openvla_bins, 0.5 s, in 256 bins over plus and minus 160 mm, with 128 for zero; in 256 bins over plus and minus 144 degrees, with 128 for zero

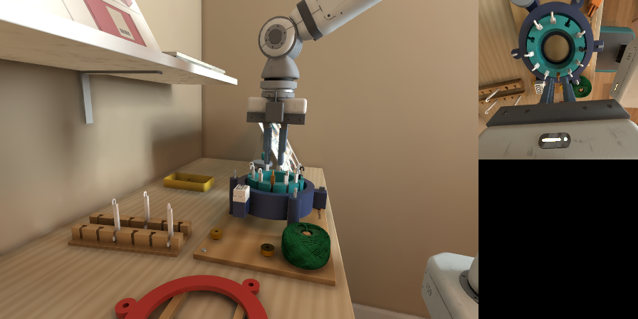R 72 -2 522, -3 97 23, 97 8 -24, 16. Base. Camera 1060, 3 -98 -22

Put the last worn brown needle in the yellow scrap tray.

127 149 133 128 128 128 36 128 128 128
